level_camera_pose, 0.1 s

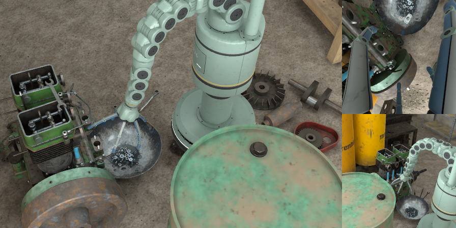R -175 1743 1242, -27 96 -11, 40 1 -92, 182, tips 0 -100 191, 138 -45 165, 59 81 192, -59 81 191, -138 -45 165. Camera 2221, 2 79 62, 100 -3 0
R456936561473596489540501408182t500500500i500500500m500500500r500500500l500500500

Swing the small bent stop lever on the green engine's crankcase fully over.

R455944559471595488543502410182
